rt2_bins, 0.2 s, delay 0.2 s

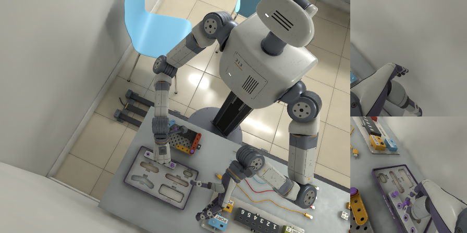R 505 -5 90, -1 0 -100, 57 82 -1, 3, tips 15 34 124, 16 58 125, 7 45 63, -10 42 56, -22 42 50. L 568 214 441, 83 -53 -19, -45 -82 35, 96, tips 15 12 123, 21 -106 124, 4 -106 125, -13 -107 122, -28 -104 102. Base. Camera 695 161 1312, -28 -23 -93, -76 65 7

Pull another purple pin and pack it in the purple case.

0 128 128 128 128 128 128 255 128 128 128 128 128 128 128 128 128 128 128 128 128 128 128 128 128 128 128 128 128 0 128 128 128 128 128 128 128 128 128 128 128 128 128 128 128 128 128 128
